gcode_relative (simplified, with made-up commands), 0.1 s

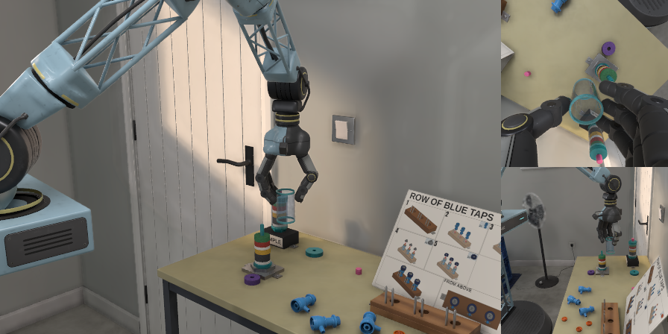R 742 10 940, -1 2 -100, -64 77 2, 44, tips 0 -33 175, 30 30 178, 0 35 178, -30 30 177. Camera -224 -1079 1387, 60 76 -25, 78 -62 -2

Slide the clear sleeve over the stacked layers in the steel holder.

G91 G1 X-13.7 Y8.8 Z3.7 A0.3 B-0.1 C3.2 S29.5
